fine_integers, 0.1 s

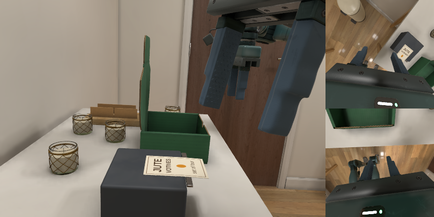R 395 -276 140, 0 0 -100, 1 -100 0, 38. L 595 124 202, 22 5 -97, 23 -97 0, 68. Base. Camera 692 304 243, -17 -96 -24, -99 16 5
39484,-27584,14038,31412,152,66,3828,59534,12414,20215,-30755,-3553,-3573,6838,0,0,0

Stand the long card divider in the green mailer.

39456,-27605,14037,31415,158,74,3028,60593,13655,19808,-30646,-3873,-3933,6838,3,3,1
